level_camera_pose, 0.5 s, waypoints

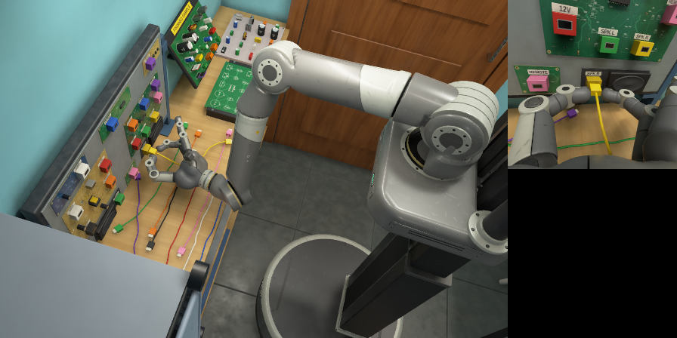R -180 1033 728, -88 6 47, 46 -7 88, 16, tips 0 -15 158, 30 124 157, 0 24 160, -30 124 157. Base. Camera 1946, 10 83 56, 99 -11 0
R455758432412506547546493588016t500500500i500500500m500500500r500500500 B500500500

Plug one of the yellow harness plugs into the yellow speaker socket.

R455758432412506547546493588000t500518487i500490507m500467479r500491507
